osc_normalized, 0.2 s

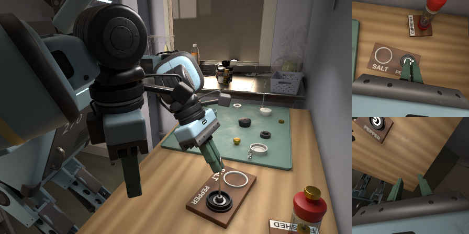R 438 -351 1041, 0 0 -100, 49 -87 0, 39. L 560 -166 945, 47 -17 -87, -34 -94 0, 4. Base. Camera 579 -619 1272, -22 89 -41, 98 21 -5

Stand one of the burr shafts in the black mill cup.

[0.000, 0.000, 0.000, 0.000, 0.000, 0.000, 0.29, -0.002, 0.005, -0.001, 0.000, 0.000, 0.000, 0.20, 0.000, 0.000, 0.000]
